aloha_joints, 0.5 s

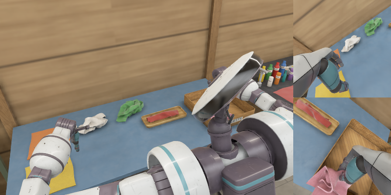R joints 75 54 -43 78 65 -97 13, 715 -500 928, -57 0 -82, 82 -1 -57, 1, tips 14 38 154, 30 56 153, 8 63 156. L joints 64 69 -42 105 57 -62 31, 726 456 967, 0 0 -100, -100 0 0, 60, tips 21 -18 153, 30 -98 154, 6 -98 155. Torso joints 482. Base. Camera -342 420 1898, 78 -30 -55, -38 -92 -4
[1.110, 1.212, -0.729, 1.826, 0.994, -1.087, 0.547, 0.50, 0.021, -0.018, 0.153, 0.030, -0.098, 0.154, 0.006, -0.098, 0.155, 1.304, 0.946, -0.754, 1.353, 1.143, -1.687, 0.228, 0.01, 0.014, 0.038, 0.154, 0.030, 0.056, 0.153, 0.008, 0.063, 0.156, 0.482, 0.000, 0.000, 0.000]

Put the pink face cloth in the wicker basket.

[1.109, 1.212, -0.729, 1.825, 0.995, -1.086, 0.546, 0.51, 0.021, -0.017, 0.153, 0.030, -0.098, 0.154, 0.006, -0.098, 0.155, 1.363, 0.851, -0.792, 1.165, 1.095, -1.685, 0.136, 0.00, 0.026, 0.080, 0.138, 0.029, 0.040, 0.144, 0.007, 0.050, 0.148, 0.482, 0.000, 0.000, 0.000]
